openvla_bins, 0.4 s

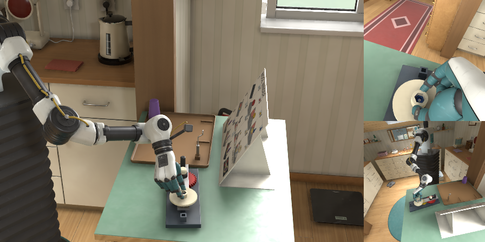R 0 228 1728, 42 83 38, -17 48 -86, 13, tips 16 28 124, 16 66 125, 6 45 63, -10 43 56, -22 42 51. Base. Camera 1130, 0 -87 -50

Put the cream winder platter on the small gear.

128 127 128 128 128 128 68 127 116 129 127 141 129 128 128 131 128 127 130 128 128 130 128 128 128
